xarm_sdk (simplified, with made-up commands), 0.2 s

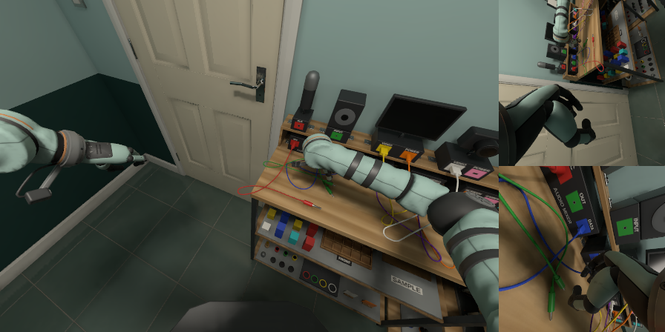R 536 -287 866, -24 -37 -90, 84 -54 0, 11, tips 14 23 91, 15 56 92, 5 37 62. L 440 293 1026, 40 17 -90, -37 93 1, 10, tips 14 -23 90, 15 -56 91, 6 -37 62. Base. Head 0 41. Camera 142 1 1366, 66 0 -75, 0 -100 0
right.set_servo_cartesian([536.0, -287.2, 865.7, 179.9, 25.9, 57.1])
right.set_gripper_position(111)
right.move_thumb(14.3, 22.9, 90.6)
right.move_index(14.6, 55.5, 91.8)
right.move_middle(5.3, 36.6, 62.5)
left.set_servo_cartesian([440.0, 293.1, 1026.4, 179.6, 25.9, -158.5])
left.set_gripper_position(110)
left.move_thumb(14.4, -23.4, 90.2)
left.move_index(14.7, -56.2, 91.3)
left.move_middle(5.7, -36.7, 62.3)
base.move(0.0, 0.0, 0.0)
head.move(0.0, 41.3)

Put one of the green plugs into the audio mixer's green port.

right.set_servo_cartesian([536.3, -285.0, 860.2, 179.8, 26.2, 59.6])
right.set_gripper_position(78)
right.move_thumb(14.3, 25.9, 89.6)
right.move_index(14.6, 52.5, 90.8)
right.move_middle(4.5, 36.6, 62.1)
left.set_servo_cartesian([439.8, 293.0, 1026.5, 179.6, 25.9, -158.5])
left.set_gripper_position(113)
left.move_thumb(14.4, -23.3, 90.2)
left.move_index(14.6, -55.8, 91.3)
left.move_middle(5.7, -36.7, 62.4)
base.move(0.2, -0.1, 0.0)
